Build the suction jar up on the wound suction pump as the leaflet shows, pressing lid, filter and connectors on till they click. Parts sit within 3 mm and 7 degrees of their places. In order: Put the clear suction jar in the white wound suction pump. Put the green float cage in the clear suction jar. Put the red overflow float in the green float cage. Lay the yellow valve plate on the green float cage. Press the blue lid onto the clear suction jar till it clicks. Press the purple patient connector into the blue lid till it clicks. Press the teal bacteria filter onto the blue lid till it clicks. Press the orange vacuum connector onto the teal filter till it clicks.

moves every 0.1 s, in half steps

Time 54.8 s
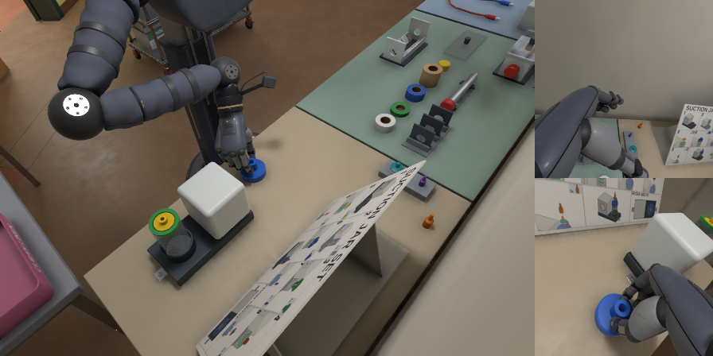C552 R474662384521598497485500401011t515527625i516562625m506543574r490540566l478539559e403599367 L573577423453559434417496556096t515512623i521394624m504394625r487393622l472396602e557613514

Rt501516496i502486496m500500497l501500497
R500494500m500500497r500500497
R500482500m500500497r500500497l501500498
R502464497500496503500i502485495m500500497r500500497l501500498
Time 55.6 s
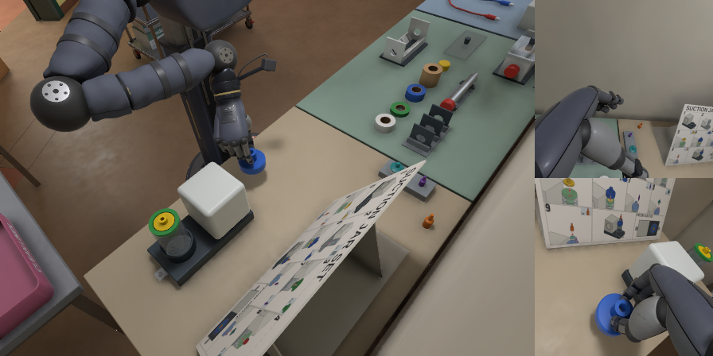C552 R476648381517599499500499400010t515528624i515562626m506544567r490540559l479539554e399590365 L573577423453559434417496556096t515512623i521394624m504394625r487393622l472396602e557612514

R508432469500464507500m500500497r500501498l500501498
R505434469499462504500
R502436470499462504500
R497440470499462502500m500501499r500501499l500501499
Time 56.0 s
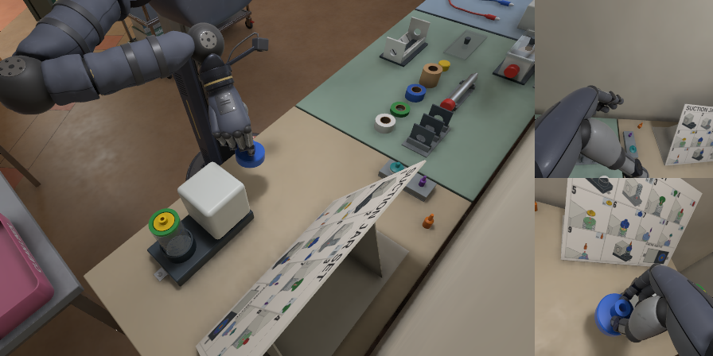C552 R476634374512599503527500404010t515528624i515562626m506544564r490541557l478540552e389580366 L573577423453559434417496556096t515512623i521394624m504394625r487393622l472396602e557612514

R492444470499462502500
R486454468500464500500
R481464464500464500500m500501499r499501499
R476472461501462498500
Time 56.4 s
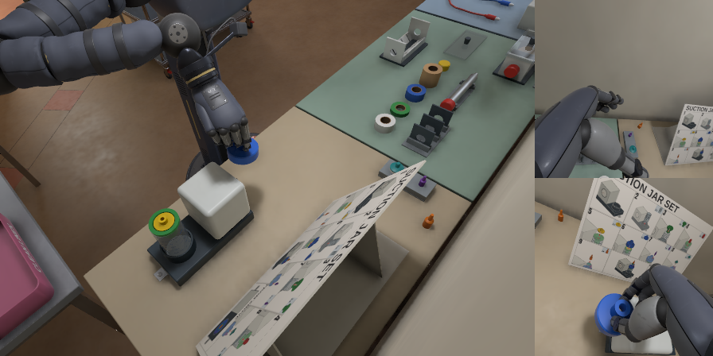C552 R474624367510599506552500414010t515528624i515562626m506545563r490542556l478541551e376573372 L573577423453559434417496556096t515512623i521394624m504394625r487393622l472396602e557612514

R470478459501462498500
R466484458501462498500
R464488457501462498500
R464492454502462497500
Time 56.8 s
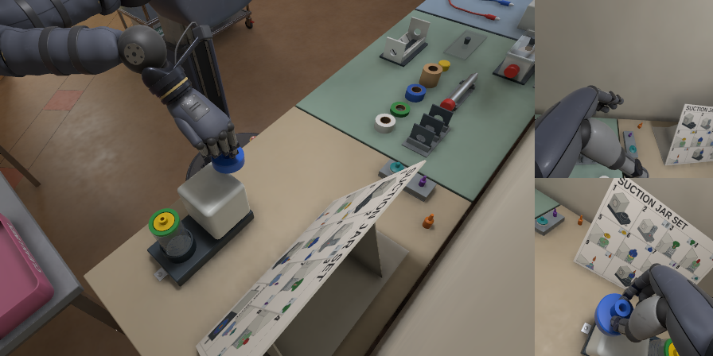C552 R467620359509599510573500432011t515528624i515562626m506545562r490542556l478541551e364569380 L572577423453559434417496556096t515512623i521394624m504394625r487393622l472396602e557612514

R462494453502462497500
R461496452501462498500e481500516
R461498452501462498500
R462498453503462500500
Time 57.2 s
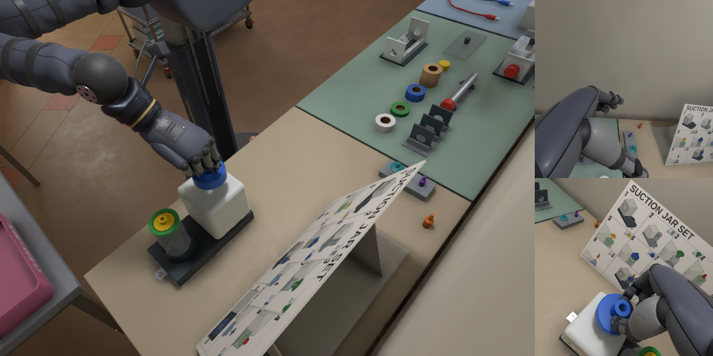C552 R459619348507599514589500455011t515528624i515562626m506545562r490542556l478541551e360568384 L572577423453559434417496556096t515512623i521394624m504394625r487393622l472396602e557613514

R461498455503462500500
R463498456503462500500
R463498456503462500500
R462500453503462500500
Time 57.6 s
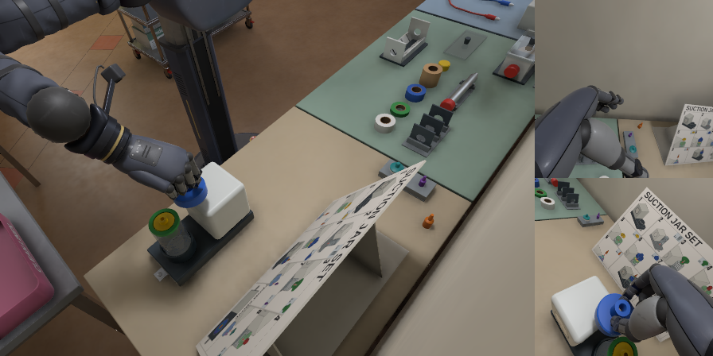C552 R450619339504598518598500480011t515528624i515562626m506545562r490542556l478541551e363569381 L572577423453559434417496556096t515512623i521394624m504394625r487393622l472396602e557612514

R462502453503462500500
R462504453503462500500t502515495i502486495r500501500l500501500
R461506455503464500500
R468508462502470501500
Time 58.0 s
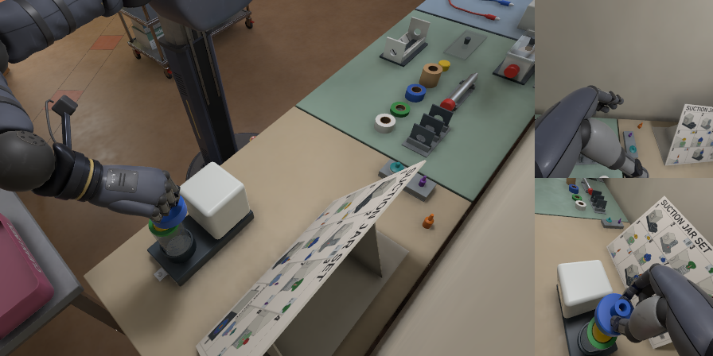C552 R442619329499598520600499508010t516528624i515562625m506545562r490543556l478542551e370571375 L572577423453559434417496556096t515512623i521394624m504394625r487393622l472396602e557613514

R477506474502478501500
R488502486502488501500
hold
hold
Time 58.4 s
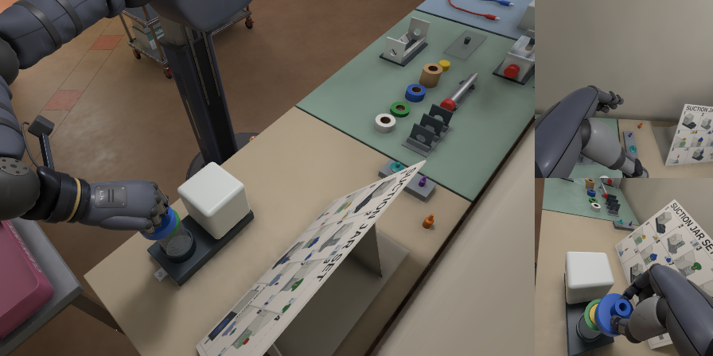C552 R439620325497598521598499518010t516528624i515562625m506545562r490543556l478542551e375572373 L573577423453559434417496556096t515512623i521394624m504394625r487393622l472396602e557613514

hold
R499500504500506500500
R497500510498514499500
R494500518498524499500
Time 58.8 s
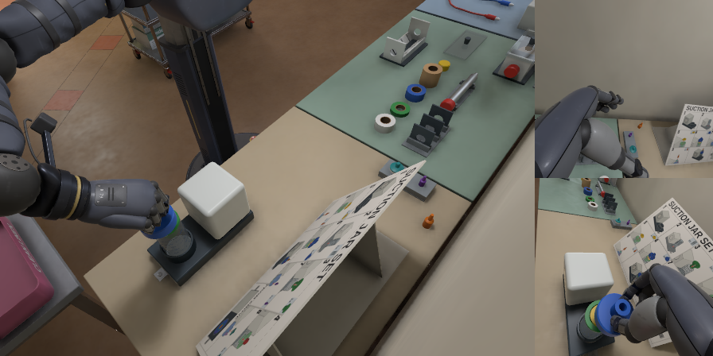C552 R439620326498598521599499513010t516528624i515562625m506545562r490543556l478542551e372572374 L573577422453559434417496556096t515512623i521394624m504394625r487393622l472396602e557612514

R492500524498530499500
R495508521498522499500
R497518510498512499500
R500524503
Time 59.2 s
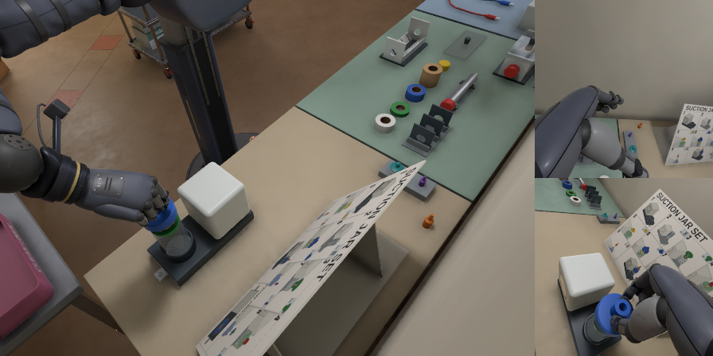C552 R438622330502598520600499498010t516528624i515562625m506545562r490543556l478542551e365570379 L572577423453559434417496556096t515512623i521394624m504394625r487393622l472396602e557612514

R500522500
R500518500
R500516500
R500516500
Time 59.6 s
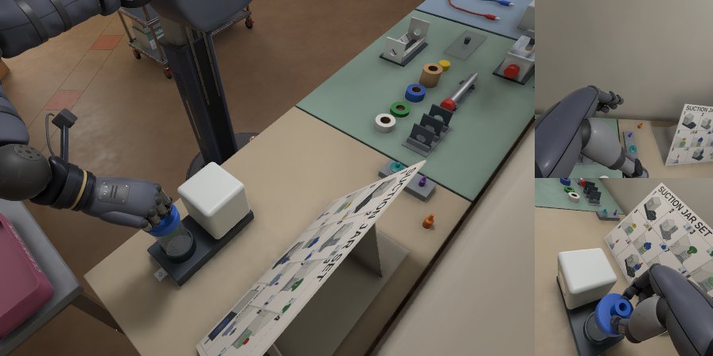C552 R438626330502598520600499497010t516528624i515562625m506545562r490543556l478542551e365570379 L572577423453559434417496556096t515512623i521394624m504394625r487393622l472396602e557612514

R500518500
R500518500
R500514500
R500508500
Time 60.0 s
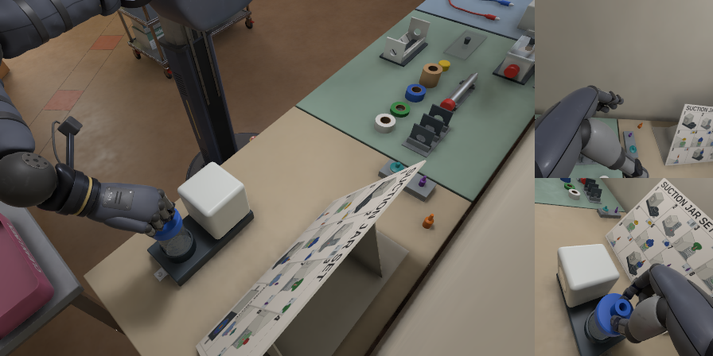C552 R438630330502598520600499497010t516528624i515562625m506545562r490543556l478542551e366570379 L573577423453559434417496556096t515512623i521394624m504394625r487393622l472396602e557612514

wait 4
Rt500514496
hold
hold
R500508500
R500516500500502500500
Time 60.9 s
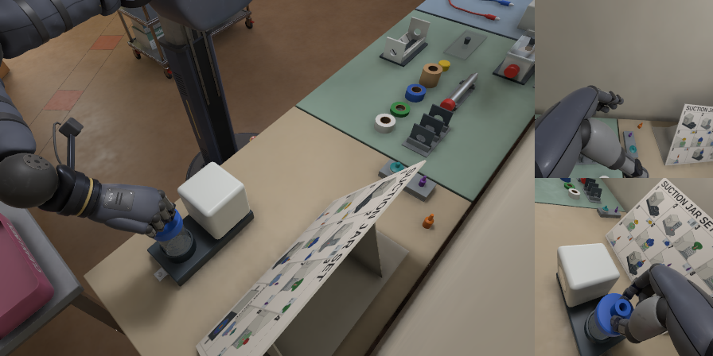C552 R438631330502598520600498497010t516528624i515562625m506545562r490543556l478542551e366570379 L572577423453559434417496556096t515512623i521394624m504394625r487393622l472396602e557612514

R499524502
R499534502
R500540500
R500546500502498501500
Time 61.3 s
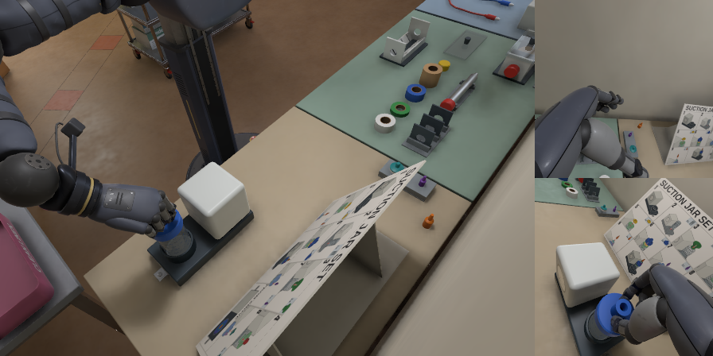C552 R438631330503598519600498496010t515528623i515562625m506545562r490543556l478542551e366570379 L572576424453558434417496556096t515512623i521394624m504394625r487393622l472396602e557612514

R500548500
R498546499
R498540499
R498530499
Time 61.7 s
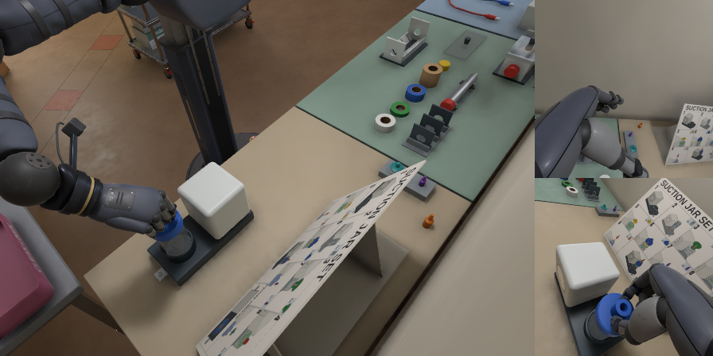C552 R438631330503598518600498496011t516528623i515561625m506545562r490543556l478542551e366570379 L572577424453558434417496556096t515512623i521394624m504394625r487393622l472396602e557613514

R498518499
R498506499
R500498500
R499492502
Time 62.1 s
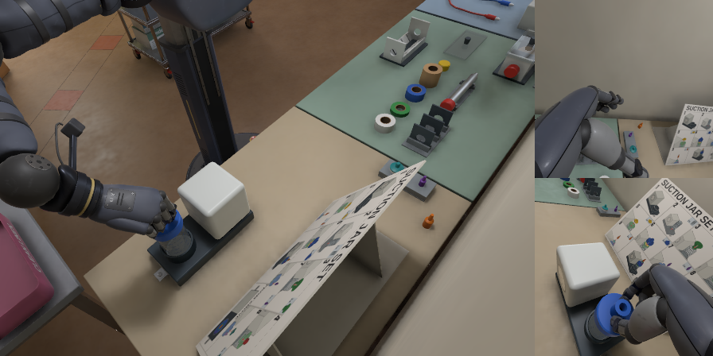C552 R438631330502598520600499497011t516528624i515561625m506545562r490543556l478542551e366570379 L573577423453559434417496556096t515512623i521394624m504394625r487393622l472396602e557613514

R499492502
hold
hold
hold
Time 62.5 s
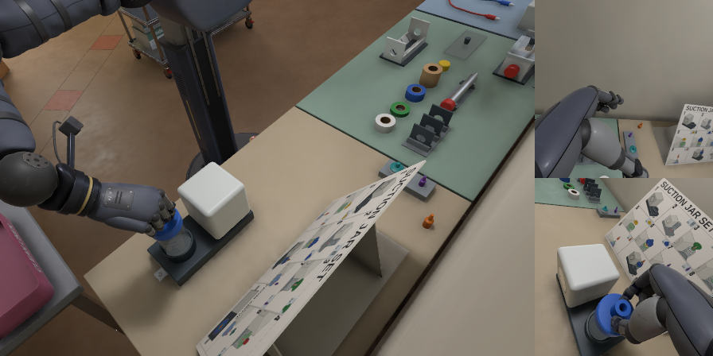C552 R438630330502598520600498497011t515528624i515562625m506545562r490543556l478542551e365570379 L573577423453559434417496556096t515512623i521394624m504394625r487393622l472396602e557612514

hold
R500500497500502500500
R498504499
R500506500
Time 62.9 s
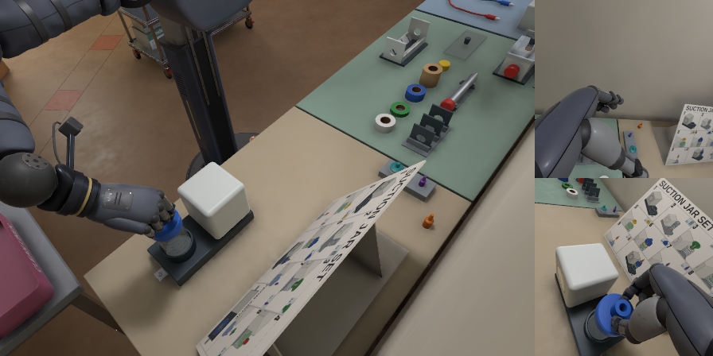C552 R438630329503598520600498496011t515528624i515562625m506545562r490543556l478542551e365570379 L572577423453559434417496556096t515512623i521394624m504394625r487393622l472396602e557612514

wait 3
Rt501507499i501492498
Rt500499500i500499500
Rt500499500i500501500
Rt500497500i500503500
Rt500497500i500504500
